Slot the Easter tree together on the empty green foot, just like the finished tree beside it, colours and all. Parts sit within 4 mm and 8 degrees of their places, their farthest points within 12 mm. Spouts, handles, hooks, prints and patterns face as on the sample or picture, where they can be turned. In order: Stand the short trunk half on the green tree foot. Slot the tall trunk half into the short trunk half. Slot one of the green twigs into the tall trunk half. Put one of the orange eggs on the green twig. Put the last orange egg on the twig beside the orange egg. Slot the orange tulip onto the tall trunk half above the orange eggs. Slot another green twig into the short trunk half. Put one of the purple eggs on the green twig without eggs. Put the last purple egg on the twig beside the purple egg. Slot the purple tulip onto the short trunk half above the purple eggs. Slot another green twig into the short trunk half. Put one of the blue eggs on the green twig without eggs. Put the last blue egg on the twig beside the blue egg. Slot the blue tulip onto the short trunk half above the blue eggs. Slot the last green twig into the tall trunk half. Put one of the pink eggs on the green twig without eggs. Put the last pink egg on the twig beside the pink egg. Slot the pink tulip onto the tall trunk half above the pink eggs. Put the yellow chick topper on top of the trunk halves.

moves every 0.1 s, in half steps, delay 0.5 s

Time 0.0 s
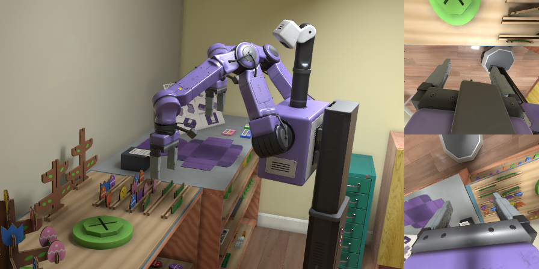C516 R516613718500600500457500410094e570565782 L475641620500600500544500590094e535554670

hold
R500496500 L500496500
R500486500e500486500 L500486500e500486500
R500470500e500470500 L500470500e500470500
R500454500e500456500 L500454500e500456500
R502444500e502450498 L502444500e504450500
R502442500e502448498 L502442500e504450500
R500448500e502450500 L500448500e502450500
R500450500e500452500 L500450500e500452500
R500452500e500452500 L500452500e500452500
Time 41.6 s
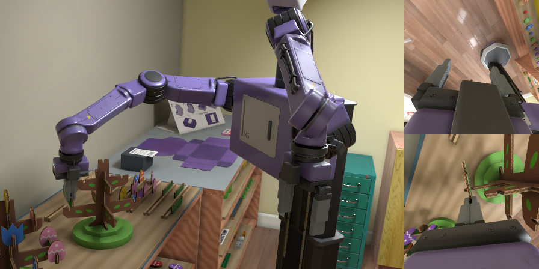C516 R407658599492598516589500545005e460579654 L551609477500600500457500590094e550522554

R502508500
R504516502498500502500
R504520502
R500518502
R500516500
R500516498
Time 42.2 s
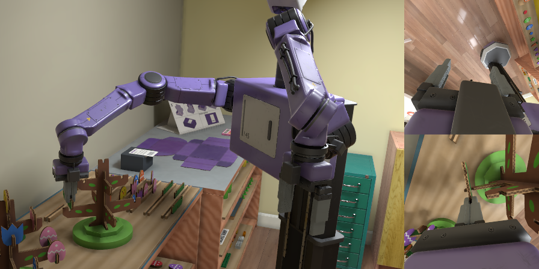C516 R407658599492598516589500545005e460580654 L551609477500600500457500590094e550522554

R500514498
R500514500
hold
hold
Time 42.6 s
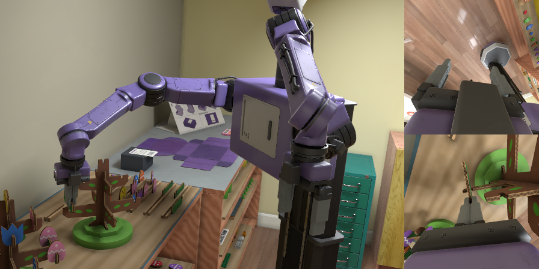C516 R408662599491598515589501545005e460582655 L551609477500600500457500590094e550522554

R500504500
hold
hold
hold
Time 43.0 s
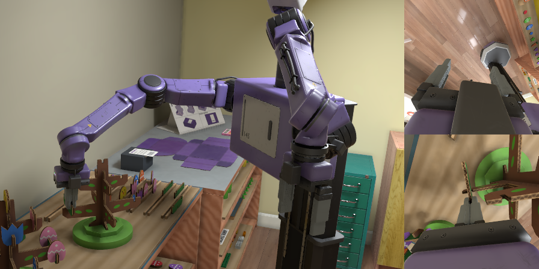C516 R407664599491598515589501545005e460583654 L551609477500600500457500590094e550522554

R500506500502500496500
R502512500
R502516500
R502518500
R502518502500500498500
R502520502
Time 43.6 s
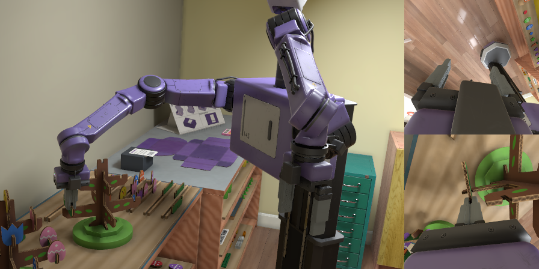C516 R407665599491598515589501545005e460583654 L551609477500600500457500590094e550522554

R502518502
R504514502
R504510502
hold
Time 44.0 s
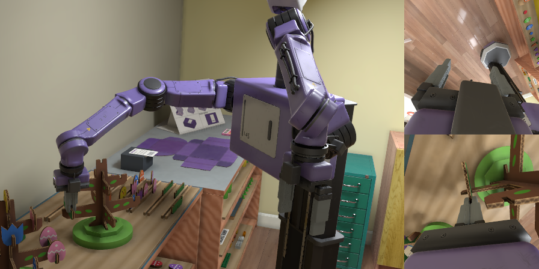C516 R408667599493598516589499546005e461585652 L551609477500600500457500590094e550522554

R502504502
R500502502
hold
hold
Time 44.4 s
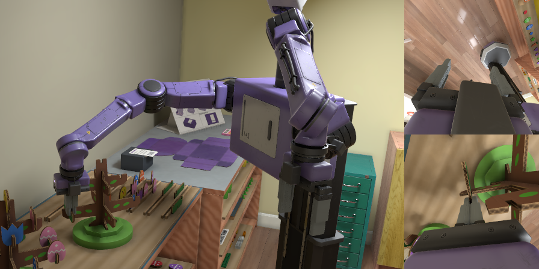C516 R408669599493598516589499546005e461586652 L551609477500600500457500590094e550522554

R502502500
hold
hold
R502502500500500500513
hold
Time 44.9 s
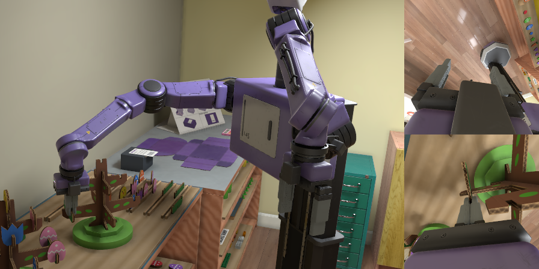C516 R408669599493598516589499546005e461586652 L551609477500600500457500590094e550522554

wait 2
R500492502
R500478502
R500452500
R500420500
R500392502500494498500
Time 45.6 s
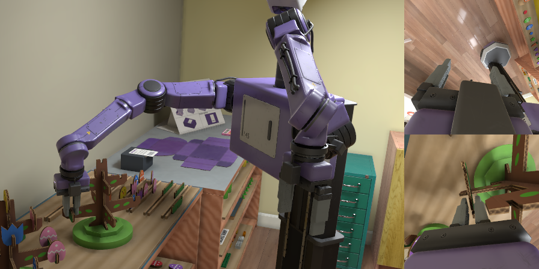C516 R408669599493598516589499546018e461587652 L551609477500600500457500590094e550522554

R499372506500482496500
R496374520499468494500
R492390541501456492500
R484428570501446490514
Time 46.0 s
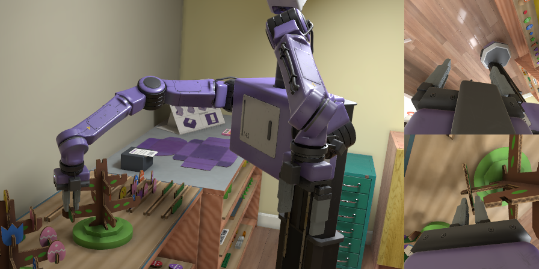C516 R408664599493598516589499546018e460584653 L551609477500600500457500590094e550522554

R478472594501436488500
R475510607499428486500
R475536607499422486500
R481548600499418488500
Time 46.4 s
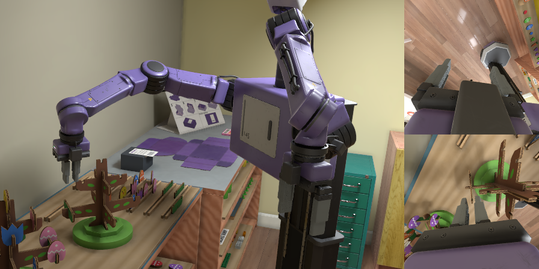C516 R407641601493599515582497558018e461572658 L551609477500600500457500590094e550522554

R486552594499418490500
R494550591497418490500
R500550588497418490500
R506552590497418490500
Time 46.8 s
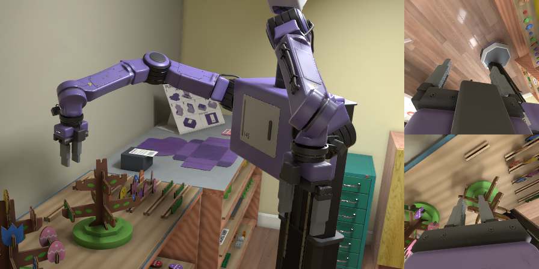C516 R403636619495599512550492586032e461566671 L551609477500600500457500590094e550522554

R512554589497418492500
R518552591497418494500
R526554592495418494500
R534554595495418494500
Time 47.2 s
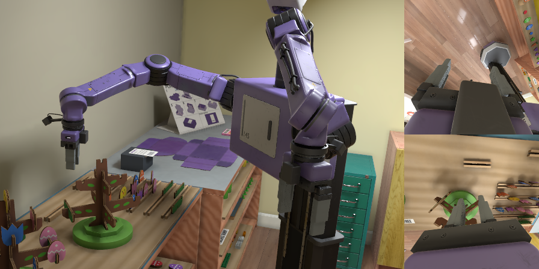C516 R401646636496600508498492600032e462570686 L551609477500600500457500590094e550522554

R543560601495418494500
R547560602496424496500
R547560600496436496500
R542554587498450498500
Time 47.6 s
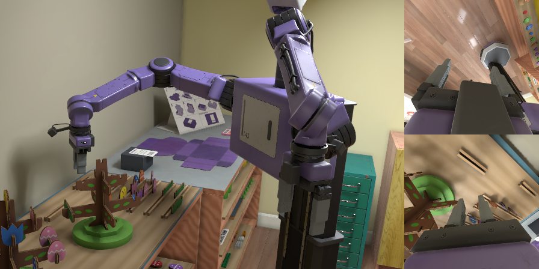C516 R403656654497600505447495585032e466574699 L551609477500600500457500590094e550522554

R532548565500466498500
R520538540500480500500
R510528519
R502514504
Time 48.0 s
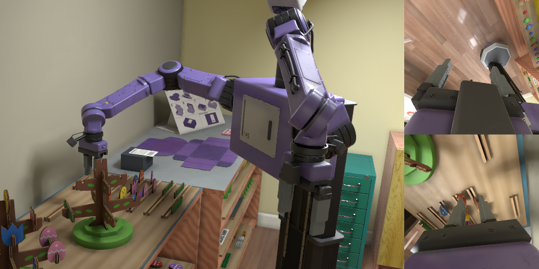C516 R411667673499600501412499548032e474578714 L551609477500600500457500590094e550522554

hold
hold
R500500500
hold
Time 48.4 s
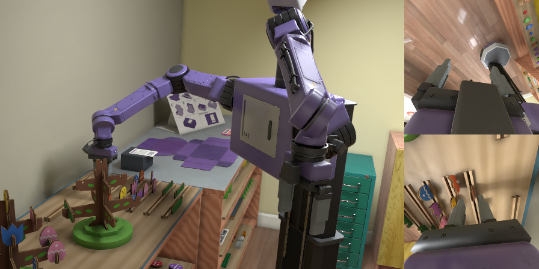C516 R416676684500600500404500528032e481583722 L551609477500600500457500590094e550522554

R500502500
R498512500500498498500
R498524500
R498536500
R500540500500498500500
R500532502
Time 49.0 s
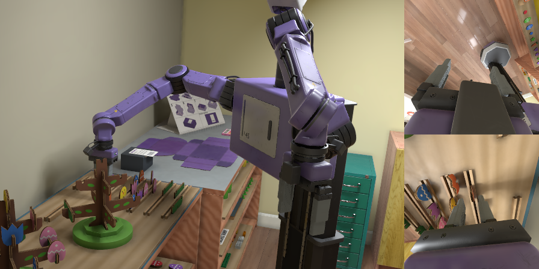C516 R416677684500600500404500528032e481583722 L551609477500600500457500590094e550522554

R500520500
R500508500
R500504500500500500468
hold
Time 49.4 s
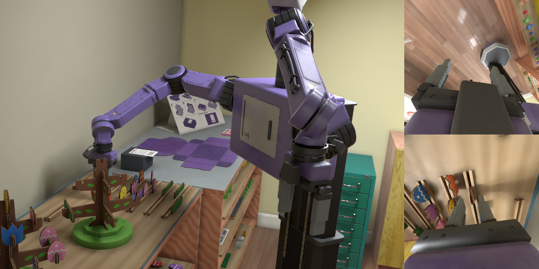C516 R416681684501600500404501527032e479584720 L551609477500600500457500590094e550522554

hold
hold
R500496500
R500484500
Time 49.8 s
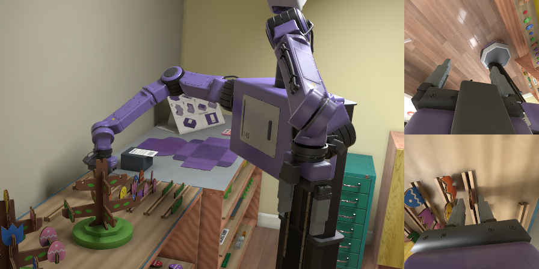C516 R416686684501600500404501526032e477585718 L551609477500600500457500590094e550522554

R500468498
R495454486500504500500
R485446469498508500500
R466448435498518498500
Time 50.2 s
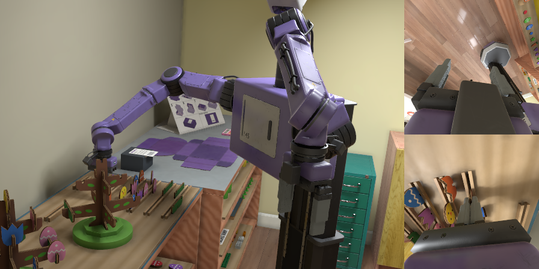C516 R416686684501600500404501526006e477585718 L551609477500600500457500590094e550522554

R449452402496528496500
R439454379495540494500
R437454371493548495500
R438454369493554495500
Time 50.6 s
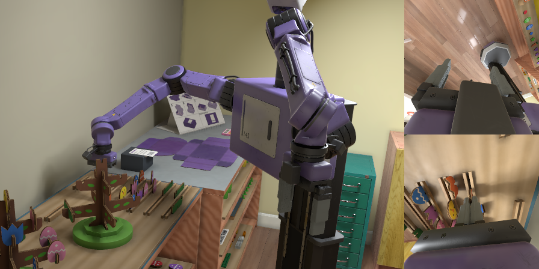C516 R415679683500600500404500528006e479583720 L551609477500600500457500590094e550522554

R442454371493556493500
R452452368493556493500
R464452365495552492500
R488452369495544494500
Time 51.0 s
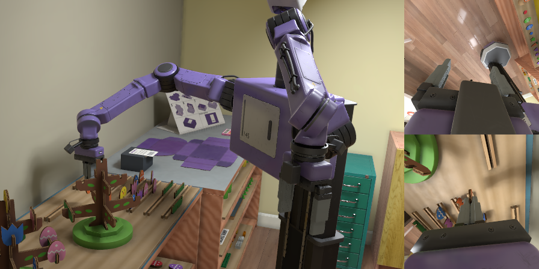C516 R406670665503600497411504546006e470580709 L551609477500600500457500590094e550522554

R511458379497536494500
R526470403498526496500
R526484429498516496500
R517500462498508498500
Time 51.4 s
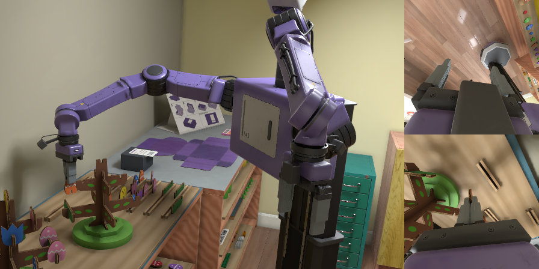C516 R396661640506599491434510575006e461579688 L551609477500600500457500590094e550522554

R507508485
R500510496
R500504500
hold
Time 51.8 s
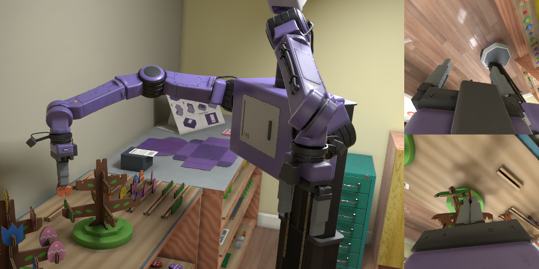C516 R398654618507599489453513587006e459578673 L551609477500600500457500590094e550522554

hold
R500500500
hold
hold
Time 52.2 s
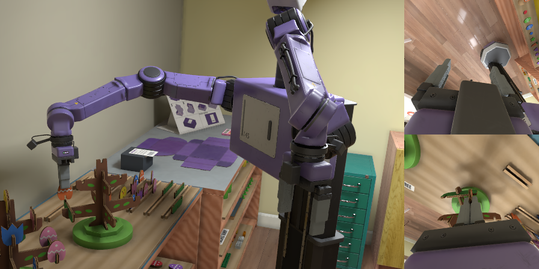C516 R399655615508599488455515588006e459579671 L551609477500600500457500590094e550522554

R500508500
R502518500500502500500
R502524500
R502524500
R500520500500500498500
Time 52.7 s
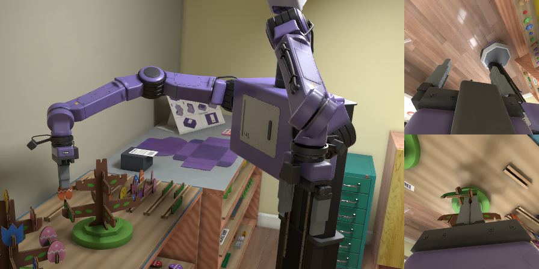C516 R399655615508599488455515588006e459579671 L551609477500600500457500590094e550522554

R500516500
R500512500
hold
hold
